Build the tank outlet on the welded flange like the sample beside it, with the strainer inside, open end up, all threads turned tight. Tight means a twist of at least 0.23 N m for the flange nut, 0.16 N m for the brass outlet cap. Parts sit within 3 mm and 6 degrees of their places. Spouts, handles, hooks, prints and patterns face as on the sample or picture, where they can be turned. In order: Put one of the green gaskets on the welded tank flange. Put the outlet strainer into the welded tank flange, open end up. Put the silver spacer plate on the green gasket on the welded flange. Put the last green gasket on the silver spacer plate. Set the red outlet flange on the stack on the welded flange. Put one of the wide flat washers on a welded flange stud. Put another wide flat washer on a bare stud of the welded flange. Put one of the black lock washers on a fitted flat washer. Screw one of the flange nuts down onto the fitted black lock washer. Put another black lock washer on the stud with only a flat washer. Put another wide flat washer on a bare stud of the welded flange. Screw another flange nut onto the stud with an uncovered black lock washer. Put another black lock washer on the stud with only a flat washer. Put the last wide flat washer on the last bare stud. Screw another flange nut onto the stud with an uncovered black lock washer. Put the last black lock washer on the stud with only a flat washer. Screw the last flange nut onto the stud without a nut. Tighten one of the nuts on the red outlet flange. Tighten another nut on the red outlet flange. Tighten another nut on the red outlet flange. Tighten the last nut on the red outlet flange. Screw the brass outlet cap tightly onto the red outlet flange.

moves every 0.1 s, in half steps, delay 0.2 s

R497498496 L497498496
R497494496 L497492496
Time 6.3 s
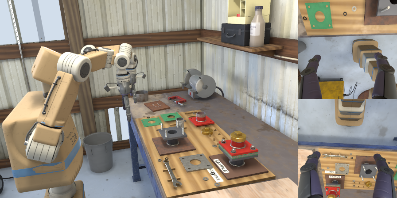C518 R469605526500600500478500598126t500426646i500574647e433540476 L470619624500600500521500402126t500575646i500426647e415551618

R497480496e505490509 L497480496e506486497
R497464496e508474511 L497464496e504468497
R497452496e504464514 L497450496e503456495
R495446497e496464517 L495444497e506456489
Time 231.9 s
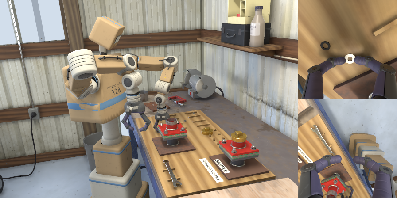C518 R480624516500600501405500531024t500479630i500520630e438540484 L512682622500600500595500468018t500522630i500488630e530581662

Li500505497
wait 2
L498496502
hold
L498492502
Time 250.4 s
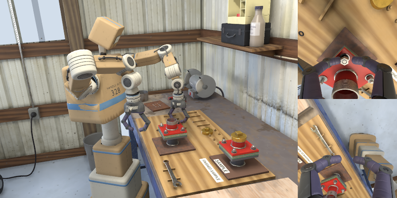C518 R480624516500600501405500531024t500479630i500520630e439540484 L535654600500600500584500445020t500517630i500481631e525561649

L465498471
L488498459
L514498474t500495498
L531498506
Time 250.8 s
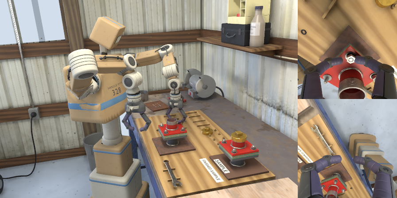C518 R480624516500600501405500531024t500479630i500520630e438540484 L531654597499600500584500445021t500520630i500483630e524561646

L529498534t500499500
L507498546i500501500
L481498533i500504499
L464498499e495492493
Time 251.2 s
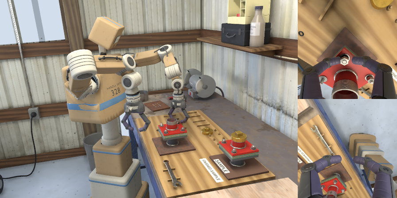C518 R480624516500600501405500531024t500479630i500520630e439540484 L535654600500600500584500445020t500518630i500481631e525561649

L467498470e485498464
L488498459
L514498472
L531496506
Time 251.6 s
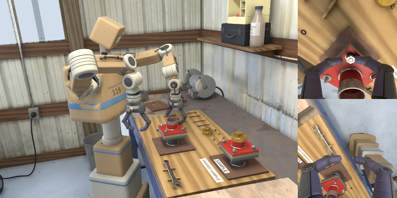C518 R480624516500600501405500531024t500479630i500520630e438540484 L531654596499600500584500445020t500519630i500483631e523560646

L528498536
L505498546
L481498533
L465498499
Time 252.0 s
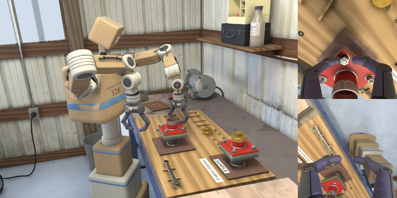C518 R480624516500600501405500531024t500479630i500520630e439540484 L535654600500600500584500445020t500518630i500481631e525560649

L467498470
L488498459
L514498472
L531498506
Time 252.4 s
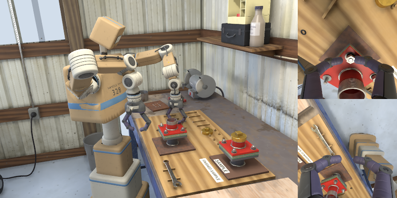C518 R480624516500600501405500531024t500479630i500520630e438540484 L531654596499600500584500445020t500519630i500483631e523561646

L528498536
L505498546
L481498533
L464498499
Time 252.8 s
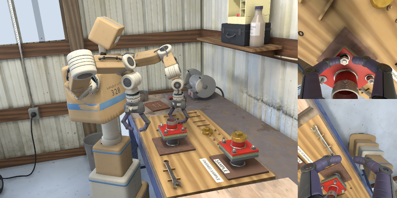C518 R480624516500600501405500531024t500479630i500520630e439540484 L535654600500600500584500445020t500518630i500481631e525561649

L467498470
L488498459
L514498472
L531496506
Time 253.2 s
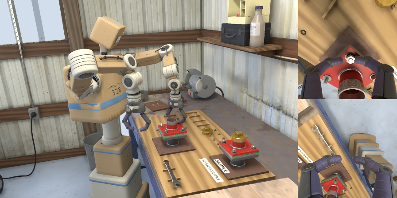C518 R480624516500600501405500531024t500479630i500520630e438540484 L531654597499600500584500445020t500519630i500483631e524561646

L527498534
L507498546
L481498533i500504498
L464498499
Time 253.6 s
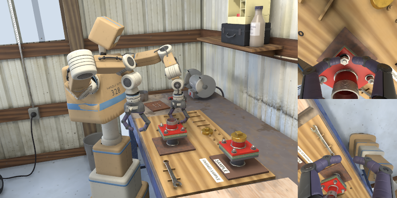C518 R480624516500600501405500531024t500479630i500520630e439540484 L535654600500600500584500445020t500518630i500481631e525561649

L465498471
L488498459
L514498472
L531498506
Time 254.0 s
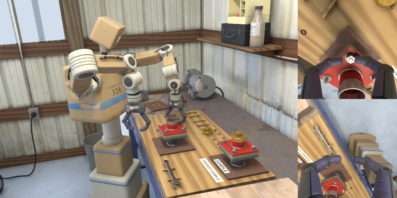C518 R480624516500600501405500531024t500479630i500520630e438540484 L531654597499600500584500445020t500519631i500483630e524561646

L527498534
L506498544500500498500i500501500
L481498533i500504499e507490523
L464498499
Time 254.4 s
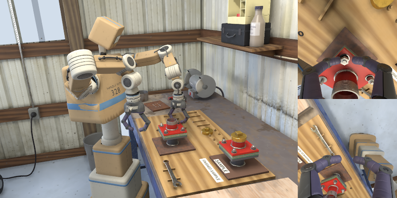C518 R480624516500600501405500531024t500479630i500520630e439540484 L535654600500600500584500445020t500518630i500481631e525561649

L467498470i500501500
L488498459
L514498474
L531498506
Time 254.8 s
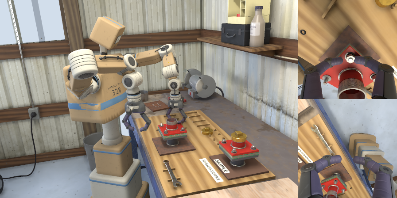C518 R480624516500600501405500531024t500479630i500520630e438540484 L531654596500600500584500445020t500519630i500483631e523561646

L527498534
L507498546
L481498533
L464498501
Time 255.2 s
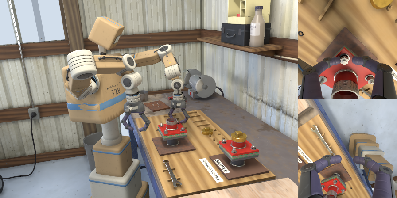C518 R480624516500600501405500531024t500479630i500520630e439540484 L535654600500600500583500445020t500518630i500481631e525561649

L467498470
L488498459
L512498472
L529498506
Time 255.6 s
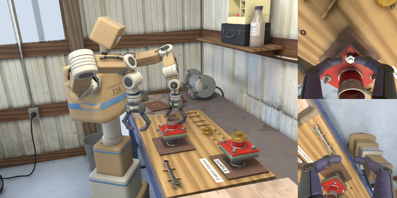C518 R480624516500600501405500531024t500479630i500520630e438540484 L531654597500600500584500445020t500519630i500483631e523561646

L529500534
L507498546
L481498533
L464498499
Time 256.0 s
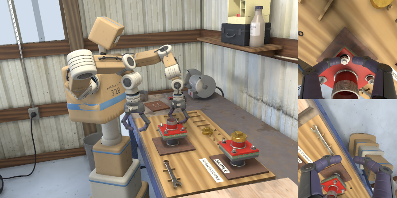C518 R480624516500600501405500531024t500479630i500520630e439540484 L535654600500600500583500445020t500518630i500481631e525561649

L467498470
L488498459
L512500472
L531498504
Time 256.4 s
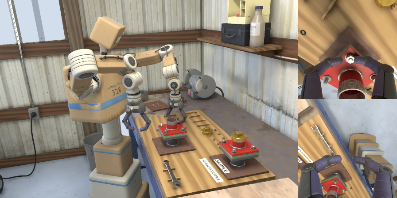C518 R480624516500600501405500531024t500479630i500520630e438540484 L531654597500600500584500445020t500519630i500483631e524561646

L531498532
L523498535
hold
Li500504498
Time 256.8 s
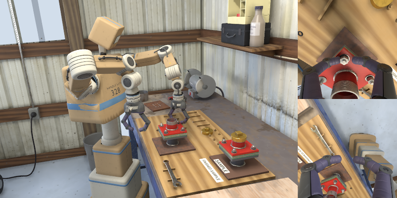C518 R480624516500600501405500531024t500479630i500520630e439540484 L536654599500600500583500445022t500518630i500480632e525562648

Li500503498
hold
Li500503499
L489496506i500503499
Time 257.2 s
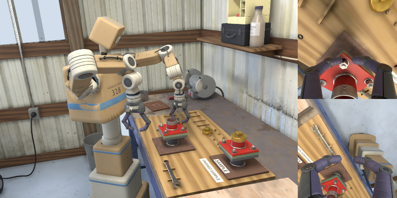C518 R480624516500600501405500531024t500479630i500520630e438540484 L537655600500600500583500445019t500518630i500482631e525562648

L472496516
L463496509
L464498487i500499500
L479500467
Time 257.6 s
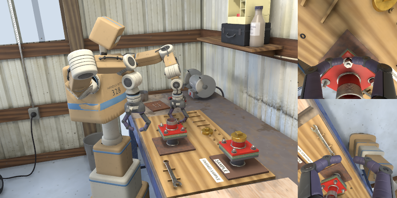C518 R480624516500600501405500531024t500479630i500520630e438540484 L533654601500600500584500445018t500519630i500484630e525561650

L501500465i500498501
L525498488t500496499
L533498521t500499500
L518498542e510490527
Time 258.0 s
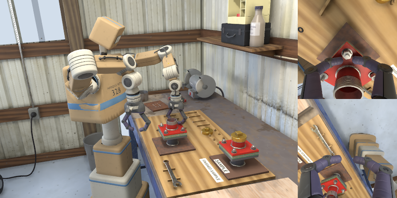C518 R479624516500600501405500531024t500479630i500520630e438540484 L533654595500600500583500445019t500518630i500483631e523562644

L495500545t500501500e511488531
L470500519i500503499e503496510
L463498483e493504481
L476496463
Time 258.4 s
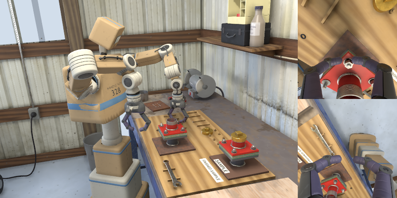C518 R480624516500600500405500531024t500479630i500520630e438540484 L533655602500600500584500445020t500519630i500482631e525560650

L500498462t500496498
L525498488t500496498
L533498521t500499500
L518498542
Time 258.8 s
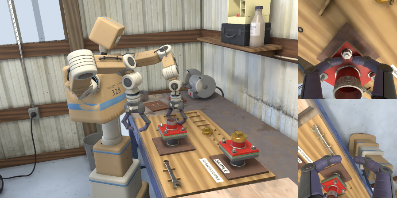C518 R479624515500600501405500531024t500479630i500520630e438540484 L533654595500600500583500445019t500518630i500482630e523561644

L494498543
L468498517
L461498483i500501500
L476498463
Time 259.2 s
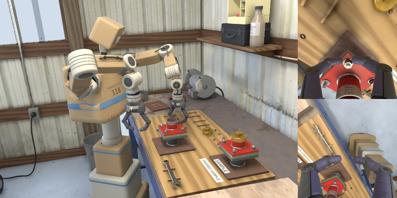C518 R480624516500600500405500531024t500479630i500520630e438540484 L533655602500600500584500445020t500519630i500482630e525561650

L500498462
L522498487t500495498
L531498522t500499499
L518498542
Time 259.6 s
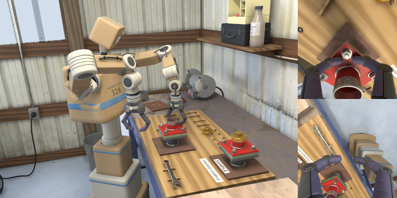C518 R479624515500600501405500531024t500479630i500520630e438540484 L533654595499600500583500445020t500518630i500482631e523562644

L497500549t500501500
L473498520i500504499
L463496483i500501500
L470496464t500499500
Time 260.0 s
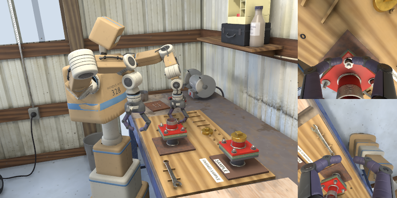C518 R480624516500600500405500531024t500479630i500520630e439540484 L533655602500600500584500445020t500519630i500482631e526561650

L485498464t500496499
L504498489t500494499
L514498512t500497499
L513498520t500499500
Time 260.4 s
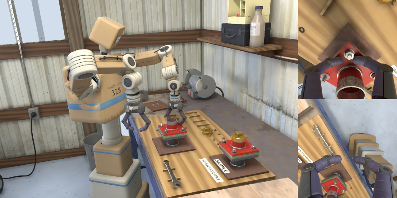C518 R479624515500600501405500531024t500479630i500520630e438540484 L531655596500600500583500445019t500518630i500483631e523562645

L506498513t500501500
hold
hold
hold
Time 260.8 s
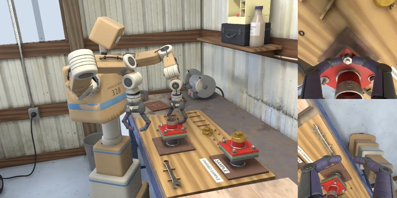C518 R480624516500600501405500531024t500479630i500520630e438540484 L533655598500600500583500445018t500518630i500483631e524561647

L497480507t500506500i500494500
L492464515
L471462539500502500500
L450474562500504500500
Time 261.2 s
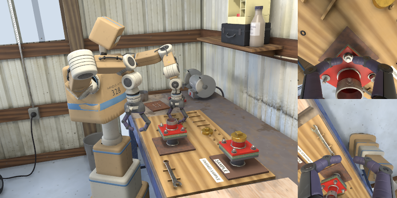C518 R480624516500600501405500531024t500479630i500520630e438540484 L532651599500600500583500445026t500522630i500479631e525559649

L438506574500506500500e516494556
L438538576e517516548
L440556574502504502500e518534538
L442562571502506502500e517542534
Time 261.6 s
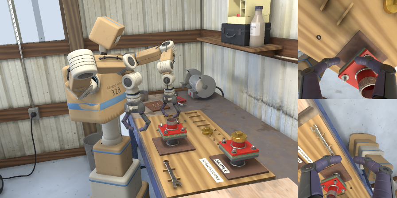C518 R480624516500600501405500531024t500479630i500520630e438540484 L521652613501600499582499442031t500524630i500477631e528558661

L443564569500506502500e515546530
L449560564500504500500
L456554555500504500500
L464546544
